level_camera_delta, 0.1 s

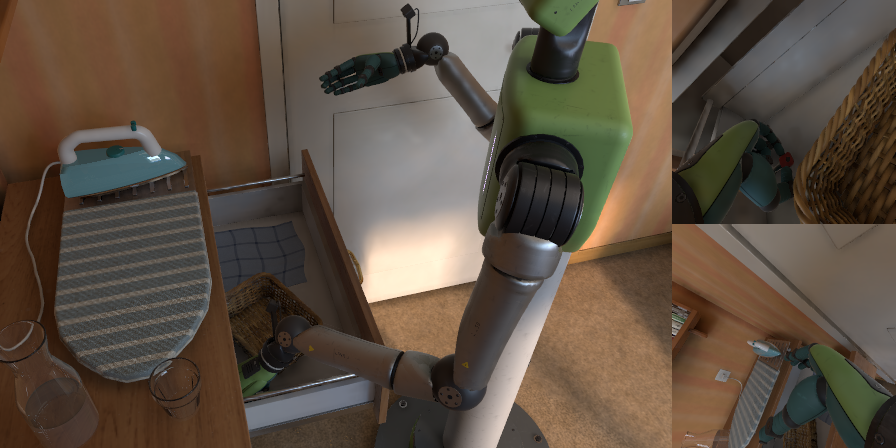R 16 691 1203, -67 13 -73, -67 31 68, 96, tips 15 -12 123, 21 106 124, 4 106 125, -13 107 122, -28 104 102. L -186 1153 691, -1 100 0, 95 1 32, 9, tips 18 -29 107, 18 -63 108, 6 -45 64, -10 -43 56, -22 -42 51. Camera 1175, 0 68 73, 100 0 0

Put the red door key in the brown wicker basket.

R500500500 L500496500500500500491t500496498i501505498m500500500r500500500l500500500
